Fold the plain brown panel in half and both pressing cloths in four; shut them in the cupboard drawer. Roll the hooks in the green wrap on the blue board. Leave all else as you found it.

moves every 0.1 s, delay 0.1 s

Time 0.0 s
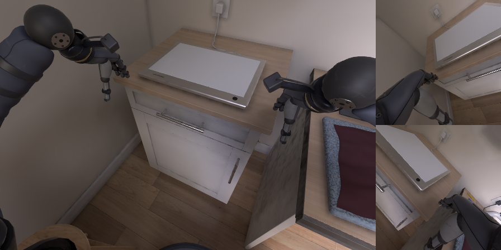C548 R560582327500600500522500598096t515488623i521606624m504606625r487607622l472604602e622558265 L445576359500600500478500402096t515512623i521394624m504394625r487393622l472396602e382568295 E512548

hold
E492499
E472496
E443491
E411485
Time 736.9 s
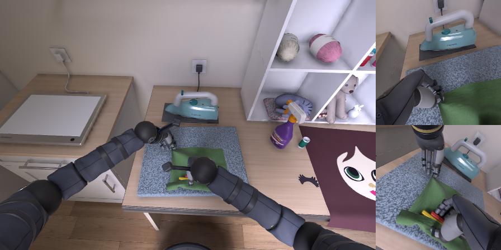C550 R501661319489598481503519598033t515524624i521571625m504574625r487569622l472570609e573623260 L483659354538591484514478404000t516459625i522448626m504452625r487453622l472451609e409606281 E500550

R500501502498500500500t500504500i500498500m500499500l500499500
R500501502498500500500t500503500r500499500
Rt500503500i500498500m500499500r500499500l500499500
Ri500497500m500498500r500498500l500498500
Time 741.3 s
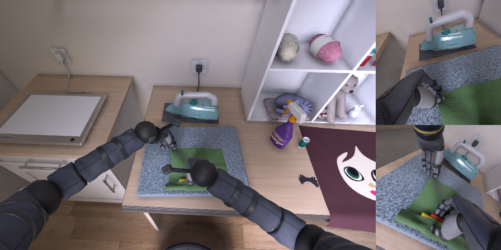C550 R501661318489598484503516599023t516531623i521569624m504570624r487569622l473569609e574623259 L483659354538591484514478404000t516459625i522448626m504452625r487453622l472451609e409606281 E500550

R500501502498500500500t500505499i500496500m500497500r500498500l500498500
R500501502498500500500t500505499i499495499m500497500l500498500
R500500501497500500500t500503500i499497499r500499500l500498500 L500500500
R500501502t501506499i500495499m500497500r500498500l500497500
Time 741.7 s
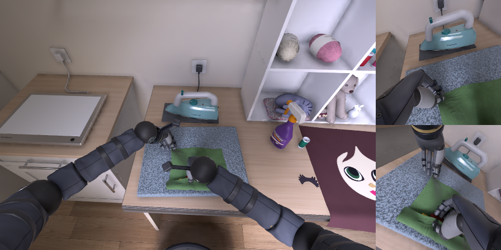C550 R501662319489598481503519598014t516536622i521565625m504567624r487567622l473567609e573623260 L483659354538591484514478404000t516459625i522448626m504452625r487453622l472451609e409606281 E500550

R500501502498500500500t500503500i500496500
R500501502498500500500t500506498i500495499m500497499r500498500l500498500
R500501502498500500500t500507498i500494499m500496499r500498499l500498500
R501501501t501508497i500494498m500496499
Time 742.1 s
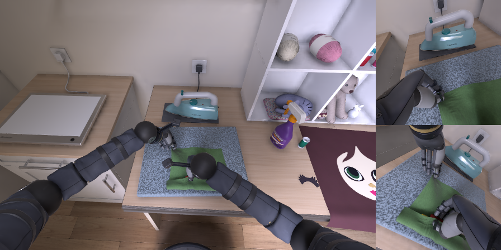C550 R501661320489597478503523597010t516539622i521563624m504565625r487565622l473564609e572623262 L483659354538591484514478404000t516459625i522448626m504452625r487453622l472451609e409606281 E500550

Rt501506498r500498500
Rt500505499i500495499m500497500r500499500l500499500
Rt500504499
Ri500495499m500497499r500499500l500498500
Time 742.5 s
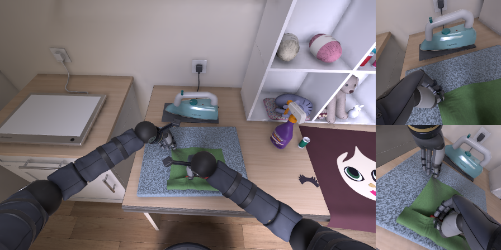C550 R501661320489597477503523597003t516543620i521561624m504563624r487563621l473563609e572623262 L483659353538591484514478404000t516459625i522448626m504452625r487453622l472451609e409606281 E500550

Rt500504499m500496499
Rt499486504i500501501m500500501l500503500
Rt498483504
Rt498483504i500502501
